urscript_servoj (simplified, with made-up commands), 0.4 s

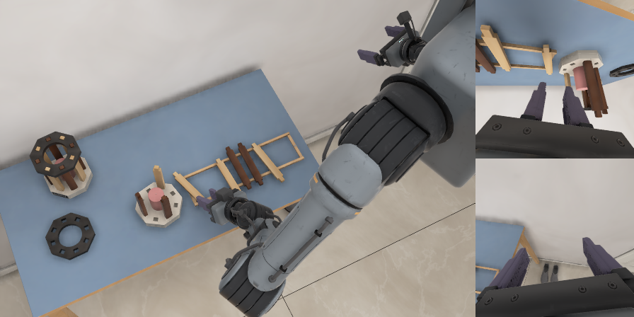R joints -49 -8 -1 129 9 -28 163, 317 -263 287, 77 -14 -62, -6 -99 15, 94. L joints 4 50 -77 88 42 -27 46, 364 326 114, 76 5 -64, 12 97 22, 32. Torso joints 683. Base. Camera -79 687 1493, 30 -33 -90, -70 -71 2
right: servoj([-0.8485, -0.1405, -0.0186, 2.2552, 0.1574, -0.4948, 2.8485])
right: rq_move(0)
left: servoj([0.0631, 0.8728, -1.3479, 1.5294, 0.7286, -0.4727, 0.7944])
left: rq_move(169)
set_torso([0.683])
set_base([0.000, 0.000, 0.0000])

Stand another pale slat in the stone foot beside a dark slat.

right: servoj([-0.8486, -0.1408, -0.0189, 2.2544, 0.1575, -0.4939, 2.8484])
left: servoj([0.0570, 0.7709, -1.3229, 1.3419, 0.7039, -0.3210, 1.0772])
set_base([0.000, 0.000, -0.0005])
